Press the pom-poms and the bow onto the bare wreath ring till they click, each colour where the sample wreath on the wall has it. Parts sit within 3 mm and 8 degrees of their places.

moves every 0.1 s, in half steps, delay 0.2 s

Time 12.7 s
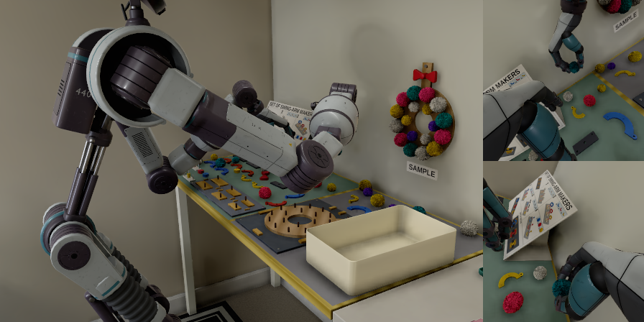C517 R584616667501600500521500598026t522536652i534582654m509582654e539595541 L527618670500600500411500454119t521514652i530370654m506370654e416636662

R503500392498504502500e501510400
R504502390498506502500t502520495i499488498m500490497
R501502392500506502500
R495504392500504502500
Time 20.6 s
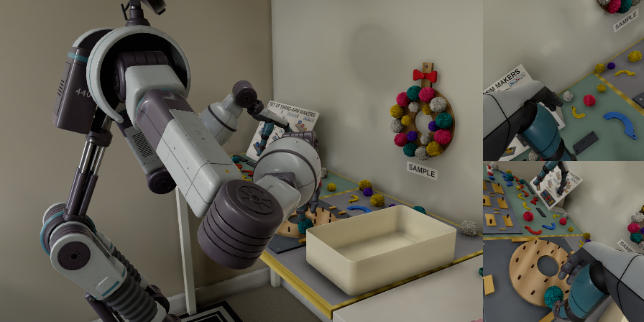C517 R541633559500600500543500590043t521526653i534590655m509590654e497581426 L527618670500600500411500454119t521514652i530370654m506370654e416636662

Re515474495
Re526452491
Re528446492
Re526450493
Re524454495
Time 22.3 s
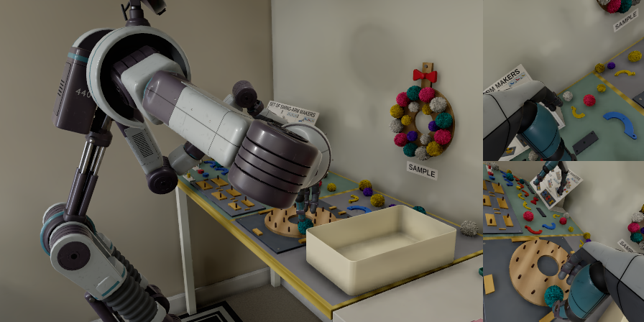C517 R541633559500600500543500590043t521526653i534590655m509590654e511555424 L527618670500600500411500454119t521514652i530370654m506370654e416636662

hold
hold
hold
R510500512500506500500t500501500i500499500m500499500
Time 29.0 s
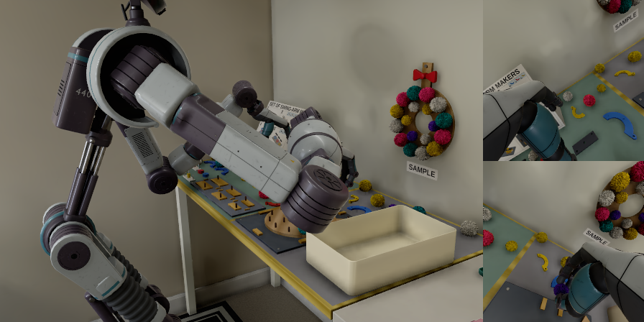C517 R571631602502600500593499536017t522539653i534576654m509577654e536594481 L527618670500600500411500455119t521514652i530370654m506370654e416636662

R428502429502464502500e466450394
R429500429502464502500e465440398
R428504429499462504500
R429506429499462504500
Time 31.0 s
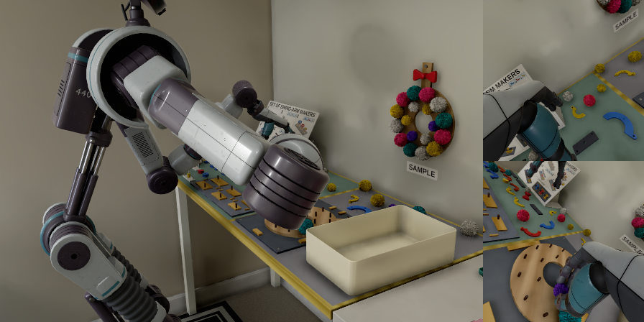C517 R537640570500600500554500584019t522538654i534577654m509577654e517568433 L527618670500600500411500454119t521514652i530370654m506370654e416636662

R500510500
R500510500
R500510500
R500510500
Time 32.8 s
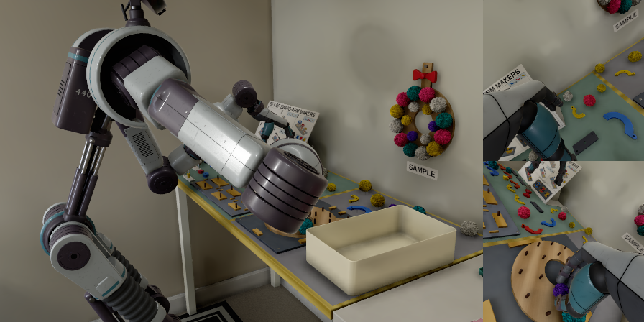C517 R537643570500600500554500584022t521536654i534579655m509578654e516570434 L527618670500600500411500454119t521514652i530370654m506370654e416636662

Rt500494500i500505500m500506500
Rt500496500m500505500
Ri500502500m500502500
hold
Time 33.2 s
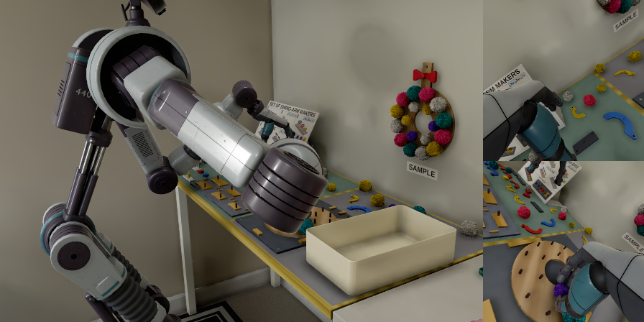C517 R537643569500600500554500584027t521534654i534581655m509581654e516570434 L527618670500600500411500454119t521514652i530370654m506370654e416636662

R500488500t500501500
R500472500
R504446499
R506424499
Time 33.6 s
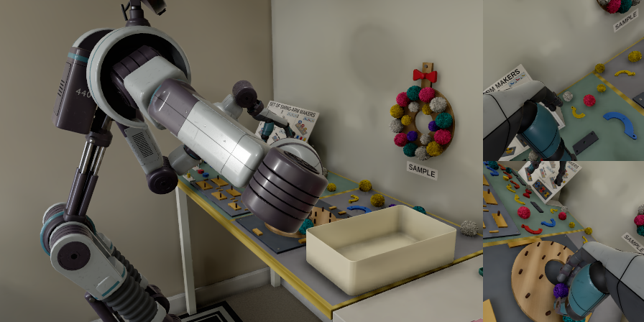C517 R537642569500600500554500584031t521532654i534583655m509583654e516569434 L527618670500600500411500454119t521514652i530370654m506370654e416636662

R527416498500498500500t500497500i500503500m501503500
R554422495500494502500t500494500i500507500m501507500
R581442493500492502500t500491500i500509500m500510500
R598468493500492500500t500493500
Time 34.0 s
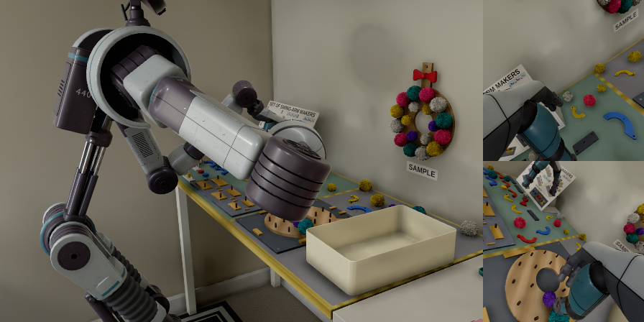C517 R539628569501600500554500584032t521532654i534584655m509584654e518563432 L527618670500600500411500454119t521514652i530370654m506370654e416636662

R606488491500494500500
R608498491500494500500
R608500491500492500500e519500516
R606500491500492500500e522502521
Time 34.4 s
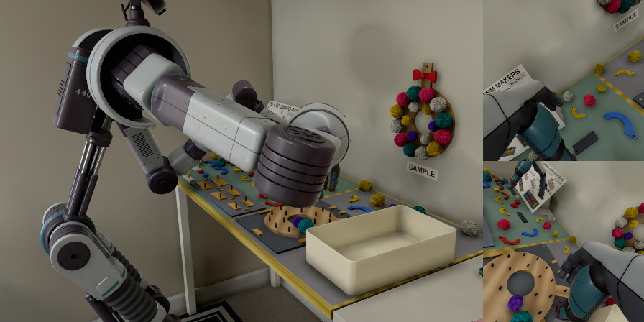C517 R559619567500600500549500587049t521523654i534593655m509594654e521559433 L527618670500600500411500454119t521514652i530370654m506370654e416636662

R608500491500492498500
R609502489500492498500
R608500491500494498500
R606500491500494498500
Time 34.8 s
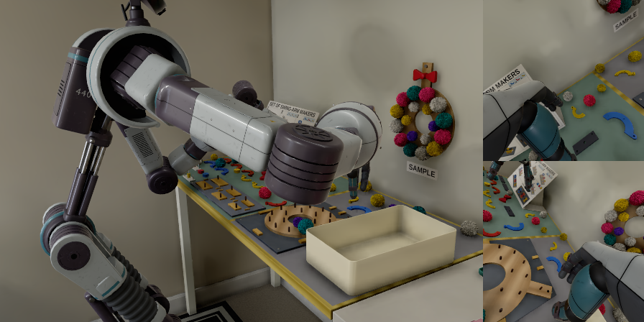C517 R582619565499600500543501590050t521523654i534593655m509594654e525560438 L527618670500600500411500454119t521514652i530370654m506370654e416636662

R606502491500492498500
R608500491500492498500
R606504491500494500500e537512557
R606512491498494498500
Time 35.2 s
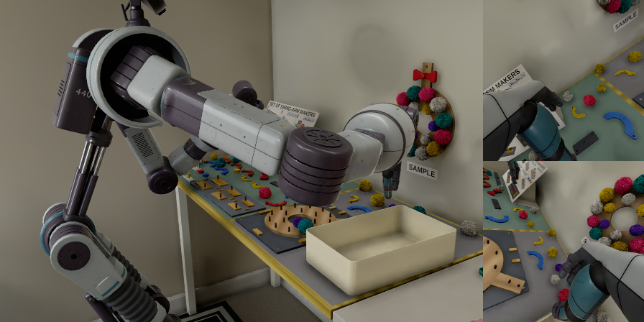C517 R605619563500600500538500593050t521523654i534593655m509594654e532564447 L527618670500600500411500454119t521514652i530370654m506370654e416636662

R594528492498494498500
R573548493498494498500
R546552496498494498500
R521546498
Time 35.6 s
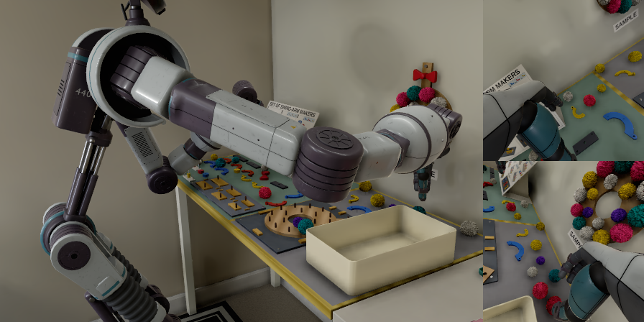C517 R628622561499600501533500594050t521523654i534593655m509594654e539568460 L527618670500600500411500454119t521514652i530370654m506370654e416636662

R504528499
R500512500
hold
hold
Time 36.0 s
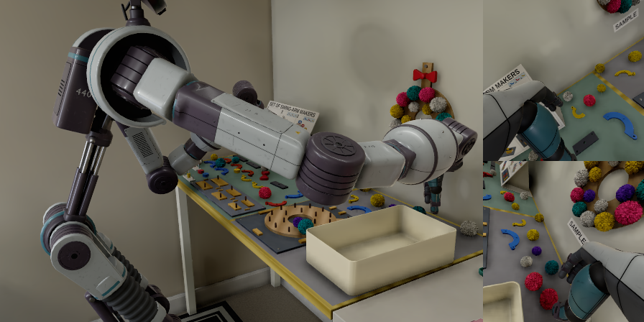C517 R634632561499600500530500595050t521523654i534593655m509594654e541572467 L527618670500600500411500454119t521514652i530370654m506370654e416636662

R498504500
R496518501
R493534503t500505500i500497500m500498500
R493554503t500508500i500494500m500495500
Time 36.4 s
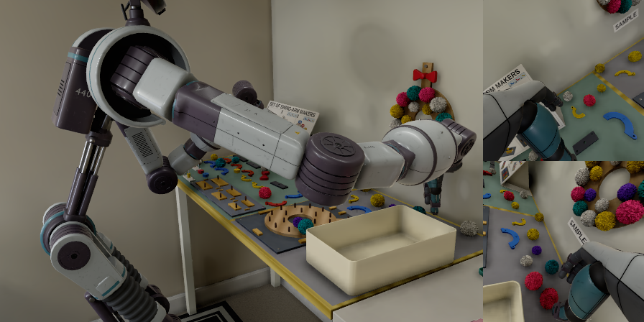C517 R634632561500600500530500595050t521523654i534593655m509594654e541572467 L527618670500600500411500454119t521514652i530370654m506370654e416636662

R498562502t500508500e496520507
R500554500t500506500i500494500m500495500e498514508
R500536500t500505500i500494500m500495500
R500516500t500505500i500494500m500495500
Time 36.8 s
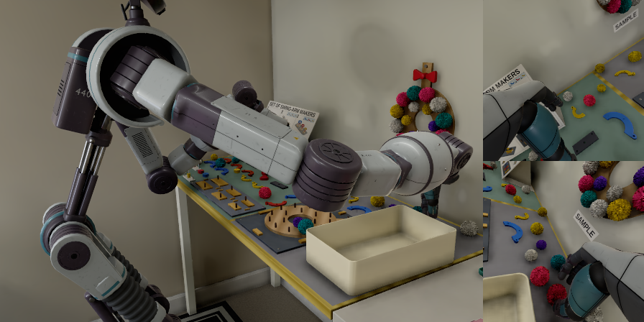C517 R633642561500600500530500595038t521530654i534588655m509590654e540576468 L527618670500600500411500454119t521514652i530370654m506370654e416636662

R498510500t500499500i499499500m500495500
Rt501504498i499496499m500498499
Rt502514496i499492498m500495498
Rt503523494i499489497m500492497
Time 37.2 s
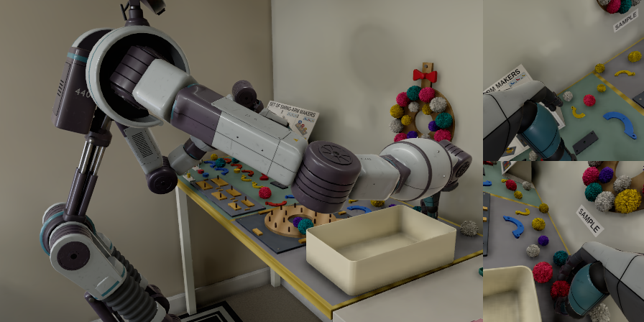C517 R633646561500600500531500595032t521532654i534584655m509585655e540577469 L527617670500600500411500454119t521514652i530370654m506370654e416636662

Rt503524494i498488497m500491497
Ri498488497
R500504500i498487497m499491497
R500502500
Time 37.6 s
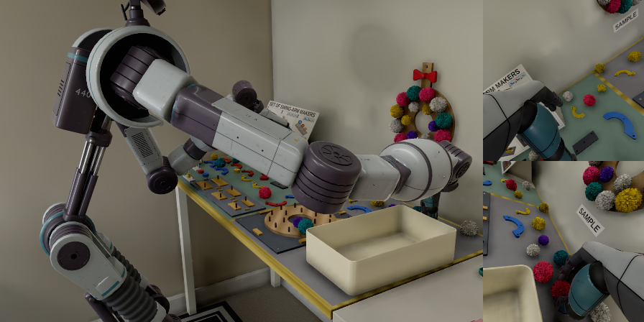C517 R633646561500600500531500595027t521536653i534583655m509583654e540577469 L527618670500600500411500454119t521514652i530370654m506370654e416636662

Rt503520494
hold
hold
R500482502
R498460502
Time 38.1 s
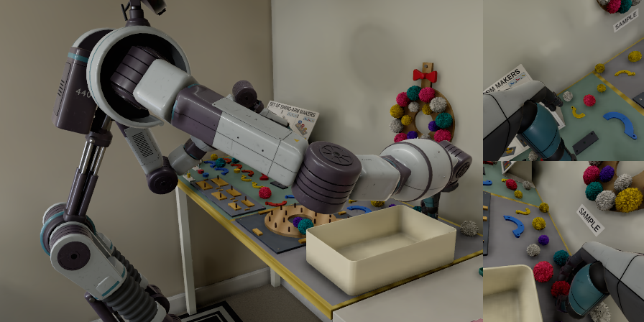C517 R633646561500600500531500595024t521537653i533581655m509582654e540577469 L527618670500600500411500454119t521514652i530370654m506370654e416636662

R498430500t503521494i499487496m500491497
R492412500
R484398499500494500500
R471398500500490502500e502458474
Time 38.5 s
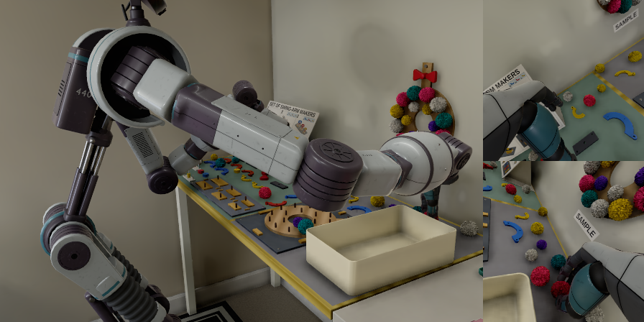C517 R633639561500600500530500595023t520538652i533581655m509582654e540575467 L527618670500600500411500454119t521514652i530370654m506370654e416636662

R453408500500488502500e496460464
R430422501502486502500e485466456
R410454501502486502500e475478447
R398478500502486502500e469482444
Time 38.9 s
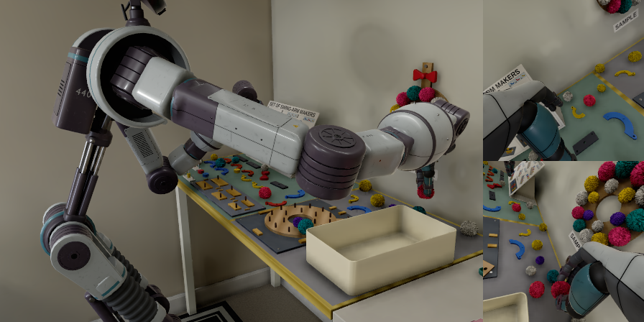C517 R626617561501600500525500597023t520538653i534580654m509581654e540566460 L527618670500600500411500454119t521514652i530370654m506370654e416636662

R388498498500486502500
R387500500500488502500
R389500500502488502500
R389502500502486502500
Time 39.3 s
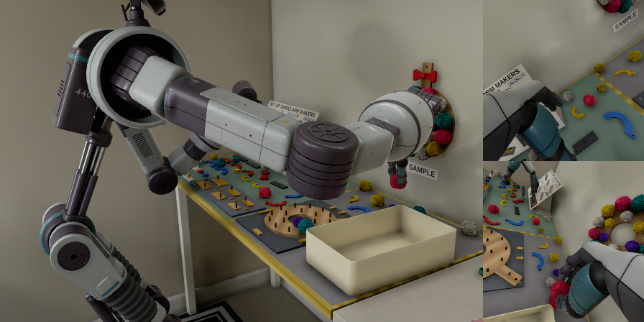C517 R605611561501600500515500599021t520539652i534580654m509581653e534562448 L527618670500600500411500455119t521514652i530370654m506370654e416636662

R387502500502486502500
R387502502502486502500t504521494i498487497m499491497
R387500500500486502500e474474468
R389500500499486504500e476472468
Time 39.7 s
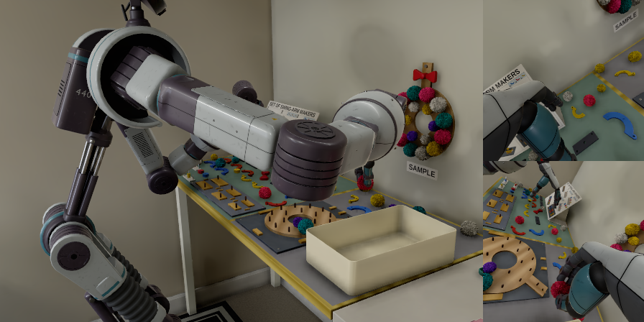C517 R581611561501600500506500600021t520539652i534580654m509581653e526558438 L527618670500600500411500454119t521514652i530370654m506370654e416636662

R389500500501486504500
R387504502502486502500
R389510500500488502500
R395524502500488502500
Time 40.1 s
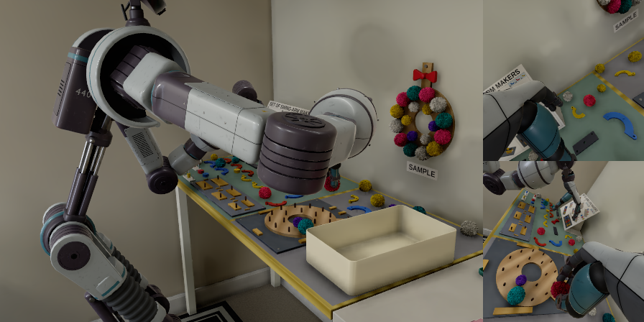C517 R557611562501600500495500600021t521539653i534580655m508580654e521552431 L527618670500600500411500454119t521514652i530370654m506370654e416636662

R412552501502486502500
R433578500502486502500
R457590499500488502500
R477586501500490502500
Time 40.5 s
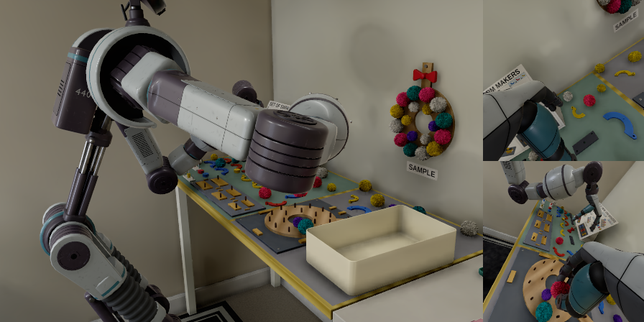C517 R536616562501600500486500599021t521539653i534580655m508580654e517551427 L527618670500600500411500454119t521514652i530370654m506370654e416636662

R490568500
R496546499500498500500
R498522500
hold
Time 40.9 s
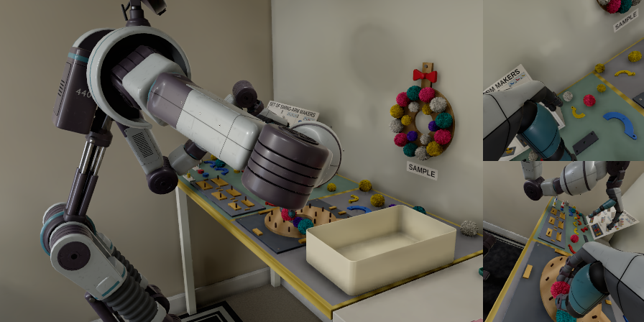C517 R529634562500600500479500598021t521539653i534580655m508580654e516558429 L527618670500600500411500454119t521514652i530370654m506370654e416636662

hold
hold
hold
R500502498t506527490i497483494m500489496
R499504496t506529489i497482494m500488495
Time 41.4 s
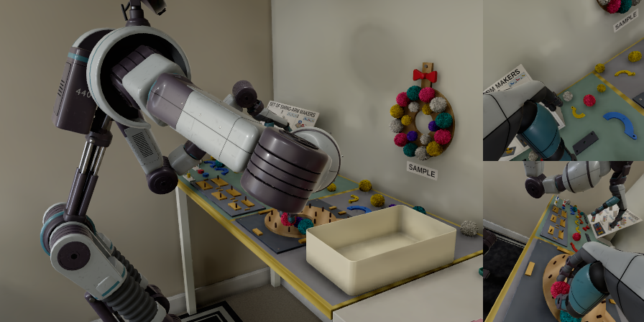C517 R529637562500600500479500598021t521539653i534580655m508580654e516559429 L527618670500600500411500454119t521514652i530370654m506370654e416636662

R499508496t506531489i497481494m499487495
R500510498t505530489m499487495
R500510500t504524492i498484495m499490497
R500510500t504521493i498486495m500492497e504496501
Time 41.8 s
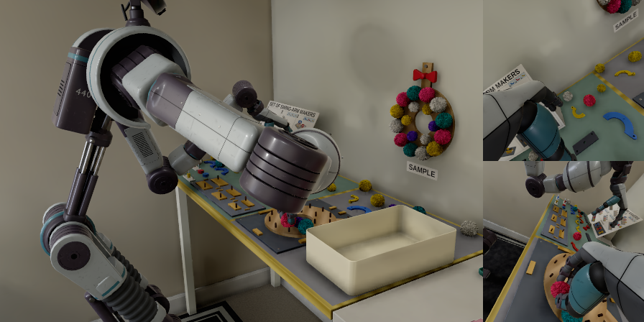C517 R529638561500600500479500598020t521539653i534580655m508579653e515559429 L527618670500600500411500454119t521514652i530370654m506370654e416636662

R500510500
R500512500t504523493i497485496m500491497
R500516500t505526491i497484495m499490496
R500516500t505530489i497482494m499488495
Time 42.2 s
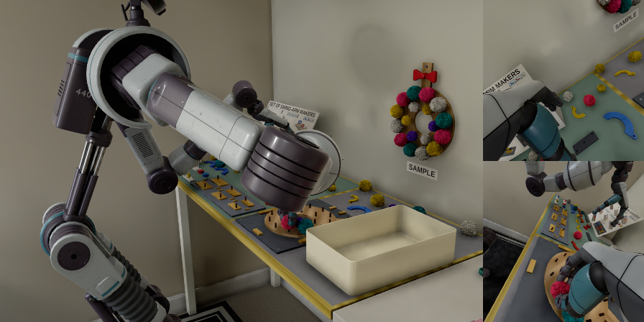C517 R529639561500600500479500598020t521538653i534579654m509579654e516559429 L527618670500600500411500454119t521514652i530370654m506370654e416636662

R500512498t504524492i498485495m500491496
R500512500t504523493i498486495m500492497
R500514500t504525492i497485495m500491496
R500518498t504528491i497483495m500489496
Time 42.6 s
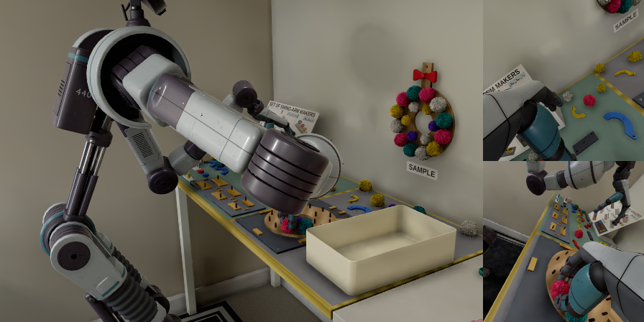C517 R529642561500600500479500598022t521537653i535580655m508580654e516560430 L527618670500600500411500454119t521514652i530370654m506370654e416636662

R500522498t505531489i497481494m500487495
R500526498t504533487m500486494
R502502500500500500500t503534488i496481494
hold
R502502500
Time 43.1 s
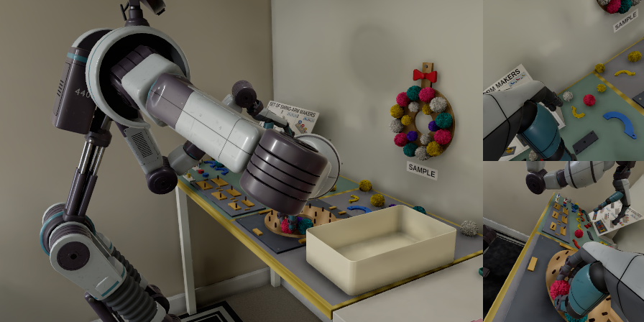C517 R529642561501600500479500598024t522536653i536581655m509581654e516561430 L527618670500600500411500454119t521514652i530370654m506370654e416636662

hold
hold
hold
R500500500500500500500
